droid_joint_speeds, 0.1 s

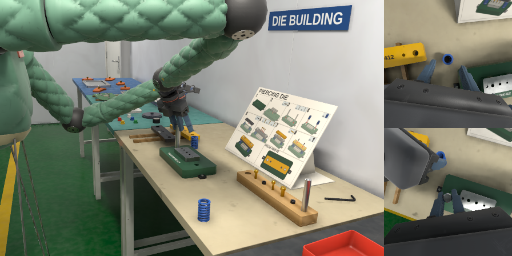R joints 98 23 -116 116 -120 58 77, 690 71 979, 36 18 -91, 45 -89 0, 19. L joints 33 29 -35 111 -143 95 20, 778 140 953, 36 -17 -92, -40 -91 1, 58. Torso joints 780. Base. Camera 141 -1060 1315, 46 85 -26, 88 -46 4

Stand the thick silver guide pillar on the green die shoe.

[-0.03, 0.01, -0.01, 0.00, -0.04, 0.00, 0.01, 1.00, 0.00, 0.00, 0.00, 0.00, 0.00, 0.00, 0.00, 0.48, 0.000, 0.000, 0.000, 0.00]
